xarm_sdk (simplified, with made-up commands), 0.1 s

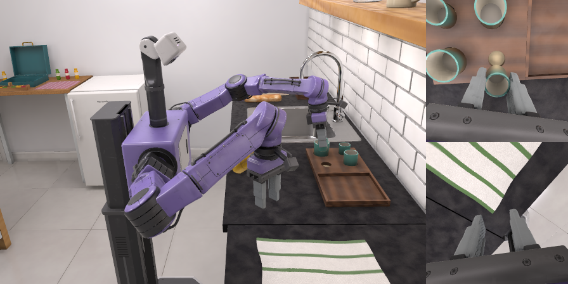R 398 -384 173, 0 0 -100, -71 -70 0, 40. L 640 112 115, 17 -5 -98, -23 -97 1, 35. Base. Camera 340 -1221 680, -8 92 -38, 100 6 -5
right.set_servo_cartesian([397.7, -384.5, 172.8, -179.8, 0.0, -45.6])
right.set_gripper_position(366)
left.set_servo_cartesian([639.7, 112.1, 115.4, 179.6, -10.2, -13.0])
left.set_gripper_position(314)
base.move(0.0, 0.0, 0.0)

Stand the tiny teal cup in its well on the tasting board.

right.set_servo_cartesian([398.4, -384.8, 172.3, -179.9, 0.1, -45.6])
left.set_servo_cartesian([656.7, 108.2, 65.3, 179.7, -10.3, -13.1])
left.set_gripper_position(225)
